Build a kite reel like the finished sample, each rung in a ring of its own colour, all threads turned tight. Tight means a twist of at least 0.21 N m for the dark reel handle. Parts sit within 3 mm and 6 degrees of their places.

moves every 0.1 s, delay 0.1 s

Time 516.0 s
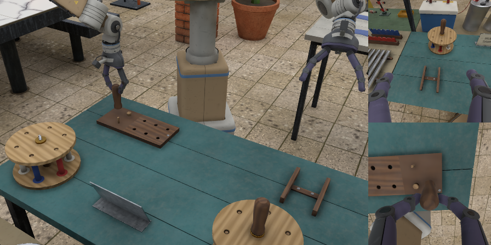C535 R441662538500600500420500561025t500479645i500520646e391567540 L600618464470562427407500538126t500574646i500426647e630595566

R479476468500500500500
R475481462
R474483459
R474483459
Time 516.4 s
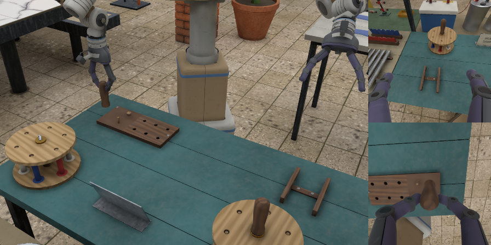C535 R431654522500600500420500561024t500479645i500520646e387557540 L600618464470562427407500538126t500574646i500426647e630595566

R474483459
R475484459
R475486459
R475487458
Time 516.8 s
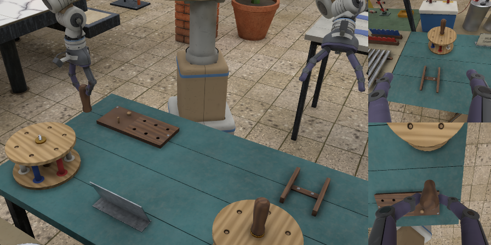C535 R420647504501600500420500561024t500479645i500520646e387552538 L600618464470562427407500538126t500574646i500426647e630595566

R475488459
R474488459
R474489458
R474490458
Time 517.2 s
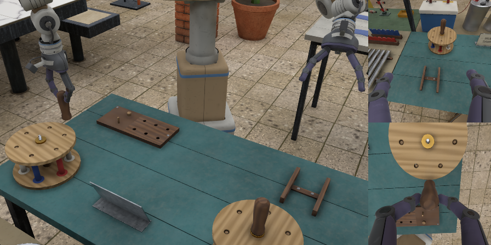C535 R408643485501600500420501561024t500479645i500520646e391552530 L600618464470562427407500538126t500574646i500426647e630595566

R475490459
R476492462
R482499472
R489505482
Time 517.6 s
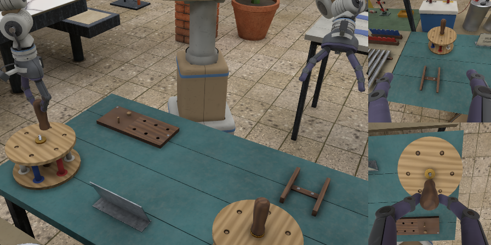C535 R398641469501600500421501561024t500479645i500520646e400552518 L600618464470562427407500538126t500574646i500426647e630595566

R495504492
hold
R500499502
hold
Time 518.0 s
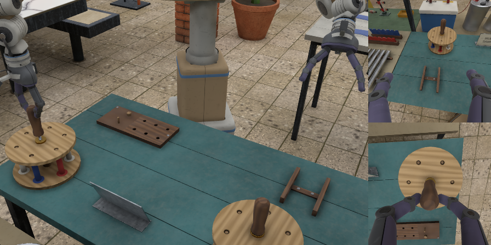C535 R397643467500600500420500561024t500479645i500520646e403552516 L600618464470562427407500538126t500574646i500426647e630595566

hold
R501499504499500500500
R501500505
R500502504499500500500
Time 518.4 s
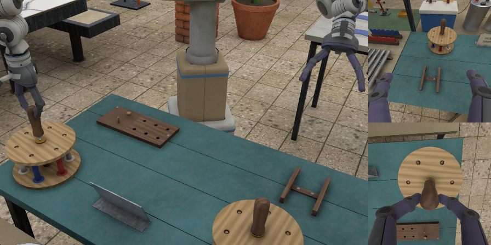C535 R396643467500600499420501561024t500479645i500520646e402553517 L600618464470562427407500538126t500574646i500426647e630595566

R501503503
R501504502
R501504501
R501504502
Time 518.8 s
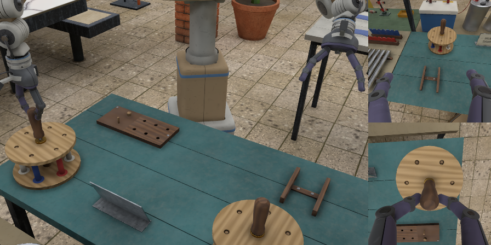C535 R396646468500600499420501561024t500479645i500520646e402554517 L600618464470562427407500538126t500574646i500426647e630595566

R501503502
R501502502
R501498502
hold
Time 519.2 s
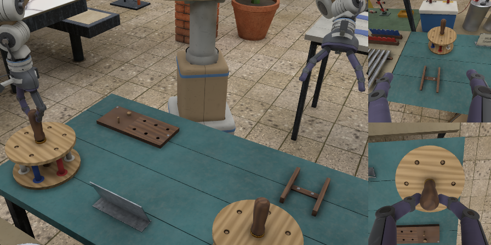C535 R396646468500600499420501561024t500479645i500520646e403554517 L600618464470562427407500538126t500574646i500426647e630595566

hold
hold
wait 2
R501498502500522500500
R501499502500545500500
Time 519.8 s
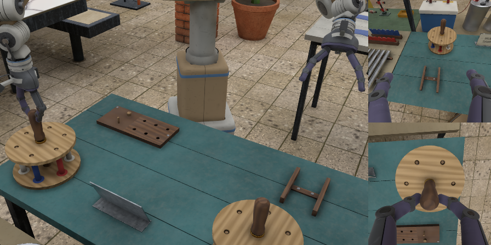C535 R396646468500600499423501563024t500479645i500520646e403555517 L600618464470562427407500538126t500574646i500426647e630595566

R502499502500554500500
R502499502500553500500
R502499502499553500500
R502499501499554500500
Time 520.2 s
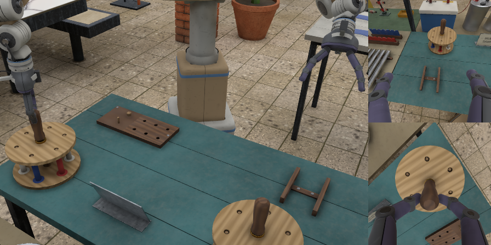C535 R396647468499600499491501600024t500479645i500520646e403557517 L600618464470562427407500538126t500574646i500426647e630595566

R502499501500554500500
R503499501500555500500
R503499500500555500500
R502499500499555500500
